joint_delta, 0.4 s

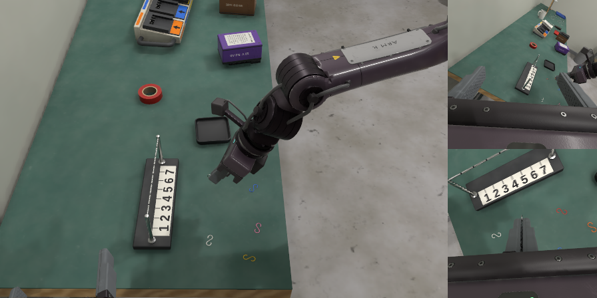R joints 85 36 -98 95 -49 -16 -62, 589 -58 109, 42 30 -86, 44 -89 -9, 1. L joints -17 44 41 128 -62 3 -98, 488 300 303, 79 -53 -31, -45 -84 31, 110. Torso joints 784. Camera 157 347 833, 48 -47 -74, -70 -71 0

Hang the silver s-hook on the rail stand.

R476495472470703504329499 L499499500500500500499500
